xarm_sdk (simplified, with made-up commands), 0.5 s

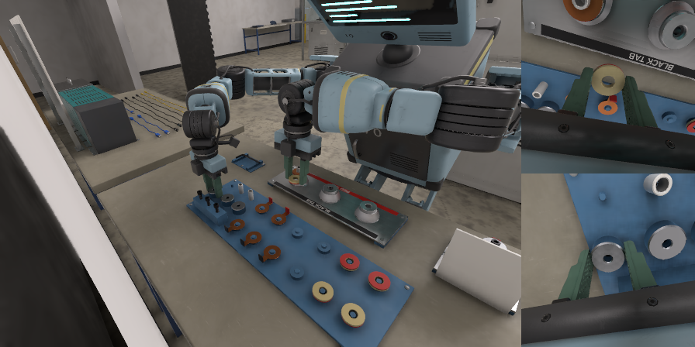R 582 -271 903, -1 -1 -100, 2 100 -1, 38. L 442 -76 963, 6 1 -100, -4 100 1, 36. Base. Camera 882 293 1347, -55 -64 -54, -72 69 -7
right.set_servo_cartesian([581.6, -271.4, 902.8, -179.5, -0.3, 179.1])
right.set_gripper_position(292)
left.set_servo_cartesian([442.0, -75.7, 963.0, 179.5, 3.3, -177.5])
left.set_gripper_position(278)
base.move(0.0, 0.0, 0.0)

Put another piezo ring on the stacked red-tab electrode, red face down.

right.set_servo_cartesian([581.6, -271.4, 902.5, -179.5, -0.3, 179.0])
right.set_gripper_position(226)
left.set_servo_cartesian([400.6, -119.2, 965.7, 179.6, -0.3, -180.7])
left.set_gripper_position(241)
base.move(-0.1, -0.2, 0.0)
